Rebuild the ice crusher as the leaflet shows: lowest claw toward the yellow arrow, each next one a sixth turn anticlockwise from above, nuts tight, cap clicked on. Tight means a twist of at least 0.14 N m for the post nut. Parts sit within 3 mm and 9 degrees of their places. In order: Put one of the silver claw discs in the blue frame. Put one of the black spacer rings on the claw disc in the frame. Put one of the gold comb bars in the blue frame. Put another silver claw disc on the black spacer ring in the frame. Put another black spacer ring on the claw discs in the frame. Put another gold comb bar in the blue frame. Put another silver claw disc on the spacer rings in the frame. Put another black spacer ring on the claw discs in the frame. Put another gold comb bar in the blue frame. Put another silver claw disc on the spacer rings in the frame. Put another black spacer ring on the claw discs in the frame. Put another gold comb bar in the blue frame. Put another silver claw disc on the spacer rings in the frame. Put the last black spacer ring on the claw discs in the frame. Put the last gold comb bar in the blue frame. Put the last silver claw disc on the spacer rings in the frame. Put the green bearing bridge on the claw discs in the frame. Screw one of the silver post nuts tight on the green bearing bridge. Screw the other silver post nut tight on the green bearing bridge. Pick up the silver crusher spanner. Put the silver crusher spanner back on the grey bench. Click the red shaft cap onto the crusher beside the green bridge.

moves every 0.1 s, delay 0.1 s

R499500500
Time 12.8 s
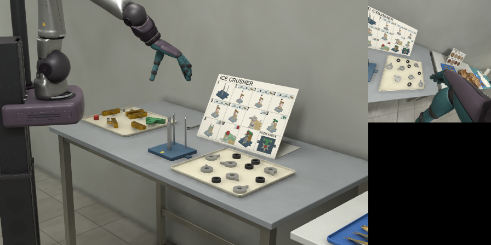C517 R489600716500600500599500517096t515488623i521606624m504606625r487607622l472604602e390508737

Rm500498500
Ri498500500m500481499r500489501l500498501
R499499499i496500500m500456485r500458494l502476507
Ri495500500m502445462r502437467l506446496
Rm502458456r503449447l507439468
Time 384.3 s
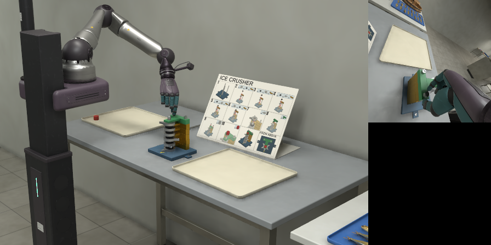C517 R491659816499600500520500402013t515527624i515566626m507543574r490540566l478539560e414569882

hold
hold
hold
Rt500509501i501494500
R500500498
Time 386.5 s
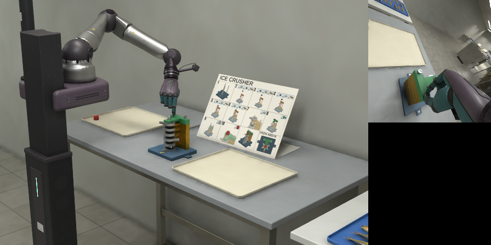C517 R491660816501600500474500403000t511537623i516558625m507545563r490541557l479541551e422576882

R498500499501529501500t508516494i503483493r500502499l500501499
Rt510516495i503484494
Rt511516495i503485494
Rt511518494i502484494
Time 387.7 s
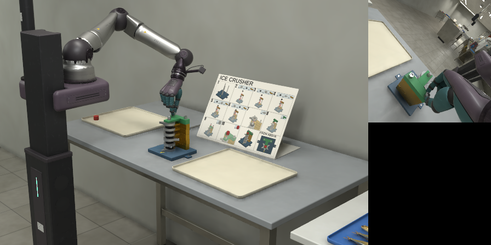C517 R491660816500600500450500413003t510534624i516560625m507545562r490543556l478542551e430572878

R499497500500499499500t500493500i499506500m500500501r500500501l500500501
R498497500498497495500t503493500i499507500m500499505r500500503l500499504
R498497500495495490500m500499504r500499504l501497504
R496498500493494486500t504498501i500502500m499499507r500498507l500499504
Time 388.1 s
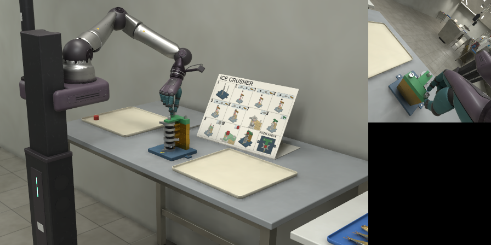C517 R491659817505600497453500412012t512528624i515567625m507544566r490542559l478540554e426572880

R496499500492493483500m499500504
R496500500491492480500m500501504r500501503l500500502
R496501500490491479500m500500502r500500502
R495502500490490477500m500500502l500500502
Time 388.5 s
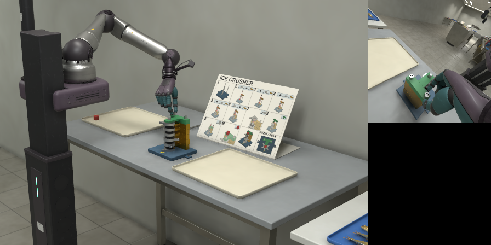C517 R491659817528595488461500408013t515527625i515567625m506544571r490542564l478540557e411577885

R495502499491490476500m500500502l500500502
R495502499492490475500m500500502r500499501
R496502499493490475500m500500502
R496503499494490476500l501500501
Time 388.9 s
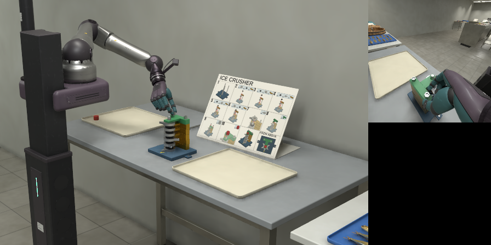C517 R490659817557581484473500404013t515527625i515567625m506544573r490540566l478540558e391590888

R496503498495491477500m500500501
R497503498496491478500
R498503498496492479500l500499501
R498502498497493482500
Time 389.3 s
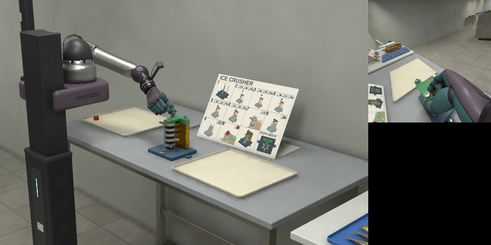C517 R490659817578561487484500401013t515527625i515567625m506544574r490540566l479539559e375607885

R498503497498495486500
R499504497500497492500
R500505498
hold
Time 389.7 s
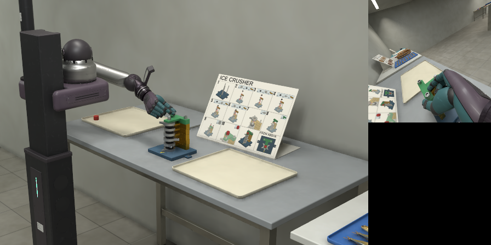C517 R490660816586550490489500401013t515527625i515567625m506544574r490540566l478539560e367617880

R500502499500500500500
R500500499
hold
hold
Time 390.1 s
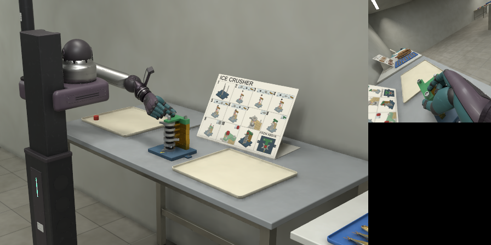C517 R490661817586550490489500401013t515527625i515567625m506544574r490540566l478539560e367618880

Rt500506500
R501499499
Rt500506500
Rt500501500
Rt501508497i501491498m500500499r500500499l500500499
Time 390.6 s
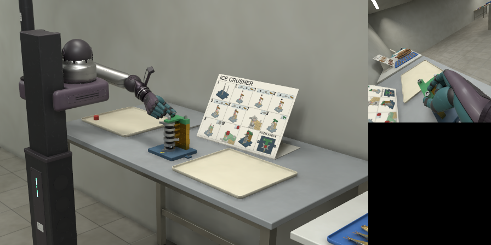C517 R490660817586550490489500401007t515533625i515567625m506544574r490540566l478539560e367617880

Rt501509497i501489498m500500498r500501498l501501498
Rt500502500i500497500m500500501r500500501l501500500
R500500498500501500500t500501500i500499500m500500501r500500501
R500500499500506500500t501514495i502487496m500500499r500500499l500500499e503503500
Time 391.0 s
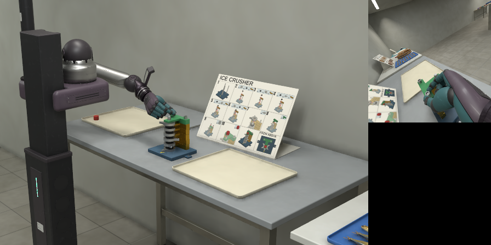C517 R490660817586550490489500401002t515535624i516562625m507544574r490540566l479539559e367617880

R501500500500511500500t503526488i504476489m500500497r500500497l500500497e509501503
R501500501500517500500t504529485i505473486m500500497e518498506
R501499501500520500500t504530485i504472486m500500497r500500497l501500497e523494509
R502499501500522500500m500500497r500500497
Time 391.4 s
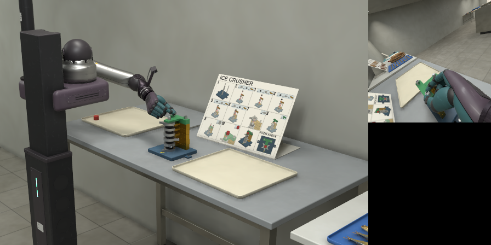C517 R490661817583550475471500404000t515538623i517560624m507544570r490540563l479539556e372617882

R501499501500523500500t504529486m500500497l501501498
R501500501500523500500m500500497r500500497l500500498
R501500501500523500500t507528487m500500497l500500498e533508504
R501501501500523500500
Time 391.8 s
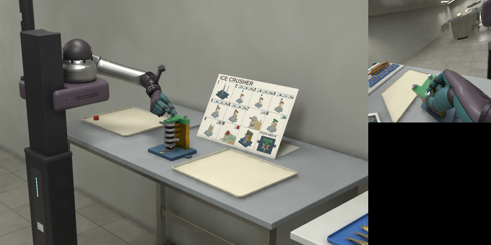C517 R491660817573550454447500415000t512539622i516561625m507544567r491540559l479539554e383617884

R501501501500523500500m500500497r499501498l500501498e536512501
R502500500500523500500e536514499
R503500500500520500500
R504500498500514500500i505474487m500501498r500501499l500501499
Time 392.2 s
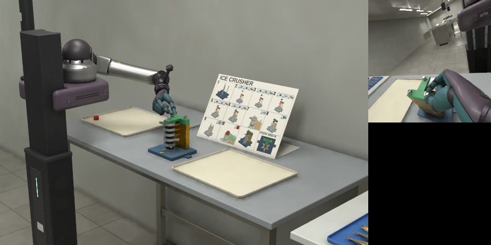C517 R490660818557550434424500435000t513539623i516559624m507544564r490541557l479540552e395621885

hold
R502500496t507526488i505475488r500502499l500501499
hold
Rt507525488i504476488
Ri505477489
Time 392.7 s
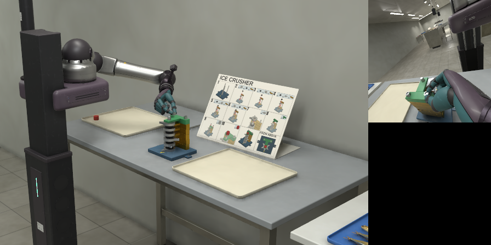C517 R490660818554550432422500438000t514539623i516559624m507545562r490543556l478542551e398621885

Rt506518492i503482492
Rt502506498i501494498
R502499496t500499500i500501500
Rt500497500i500503500
R502498496t501495500i500504500
R503494494501497501500t502490501i499507501m500499505r500499502l500499504
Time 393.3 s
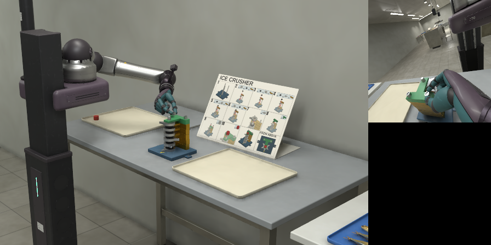C517 R490660818554550432422500438003t512535623i516562624m507545562r490543556l478542551e399621885

R504490492502494502500t503490501i499507501m500499506r500498506l500499503
R504489490503485503500t502493501i500502501m500500506r500500505l501498506
R504490487504476504500t501498501i500499500m500500503r500499503l500500503e470492501
R505492485504468505500m499500502r500500502l500500503e463491500
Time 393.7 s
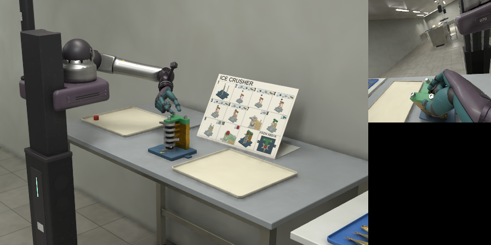C517 R492657815562554443432500427015t515526624i515567626m507544569r490541562l478540556e394618885

R506493484504465505500m499500502r500500502l500500502
R507494484503463506500t500501500m500500502r500500502
R507494484502464506500m500500502r500500502
R506495486502468507500m500500502r500500502l501500501
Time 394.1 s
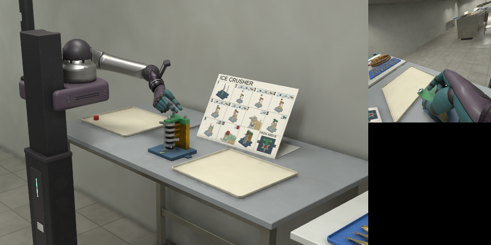C517 R495655811576561476470500405013t515527625i515567625m506544571r490541564l478540558e385609886

R506495488501473507500m500500502r500500502
R505496489501477508500m500500502
R505496489500479509500m500500502r500499501l500499501
R505496489499480511500
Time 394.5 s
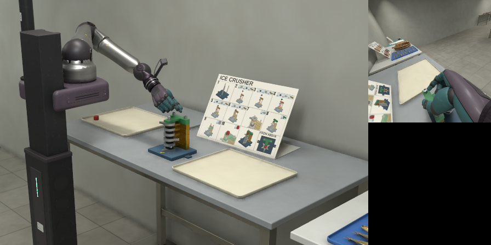C517 R497654808571570502503500400013t515527625i515567625m506543573r490540566l479539559e400579887

R507495491499480512500
R508495492498477514500m500500501e565417445
R509495492497474517500e556429438
R510496492494473521500e544442438
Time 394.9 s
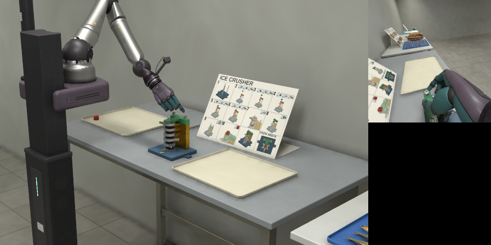C517 R499653806557580516527499404013t515527625i515567625m506543574r490540566l479539560e424547869

R511496492491472522500
R510497493488473522500
R508499494486473522500
R508501496484473521500
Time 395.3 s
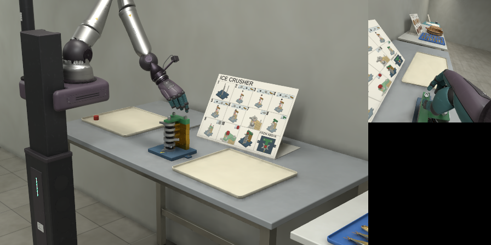C517 R502653804523596517561499421013t515527625i515567625m506543574r490540566l479539560e433534851

R507503498483473519500
R506505498484476515500
R504506499487479512500
R501509499491486507500
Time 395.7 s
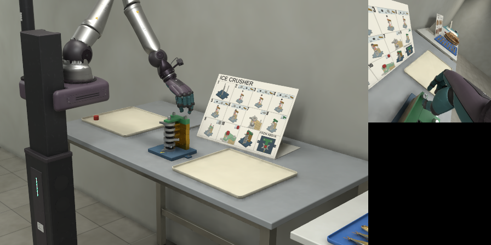C517 R503655803503600504580500440013t515527625i515567625m506543574r490540566l479539560e436532847

R500511499
R499512498499498501500
R499511499
R499507499
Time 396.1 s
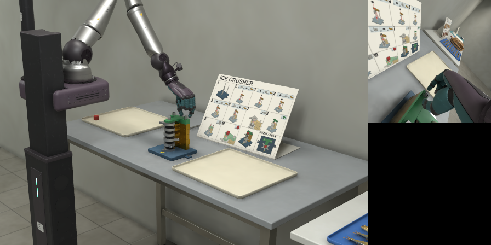C517 R503659803500600500583500445013t515527625i515567625m506543574r490540566l479539560e439535848

hold
hold
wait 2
R500500499t500506500i500495500
hold
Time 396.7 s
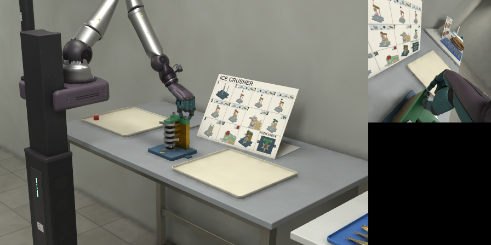C517 R503660803500600500583500445012t515528625i515566625m506543574r490540566l479539560e440536848

Ri500495500
Rt500506500i501495500
Rt500503500i500497500
Rt501510497i502491497m500500499r500500499l500500499
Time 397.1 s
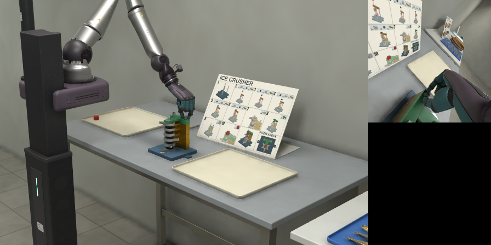C517 R503659803500600500583500445003t515534625i516560626m506543574r490540566l479539560e440536848

Rt502519493i503482493m500500497r500500497l501500497
Rt502520492i503481492
R500500499t502522491i503480491m500500497r500500497l501501497
Rt502523490i504478490m500500497r500500497l501501497
Rm500500497r500500497
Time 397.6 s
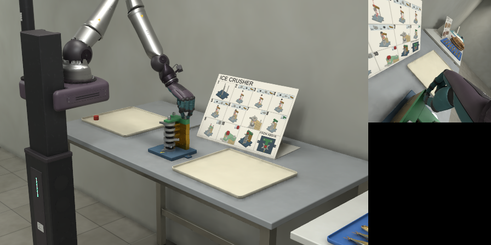C517 R503660803500600500583500445000t515536624i516558625m507544571r490540562l479540556e440536848

Rt502524490i504477490m500500497r500500497l500500498
Rt503524490m500500497r500500497l500500498
hold
R500500500500501500500t503523490i502479490m500500497r500501498l500501498
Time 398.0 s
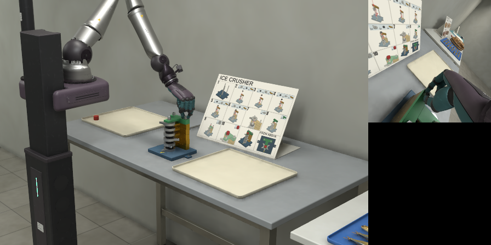C517 R503660803500600500583500445000t515536624i518558625m507544567r490540559l479540553e440536848

R500500500500506500500t503522491i501480491m500500497
R500500499500512500500
R500500499500517500500t504521492i503482492m500501498r499501499l500501499
R499500499500521500500t505521492
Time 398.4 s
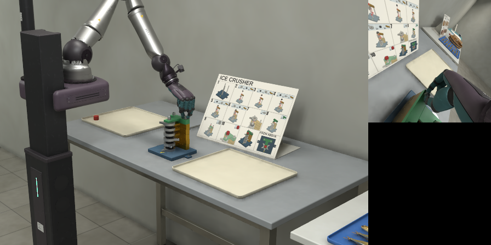C517 R503660803500600500578500437000t513536624i516557625m507544564r490541558l479541552e439538852

R499500499500522500500i503482493
R499500499500523500500i503483493r500501499
R499500499500523500500t508520492
R499500498500523500500
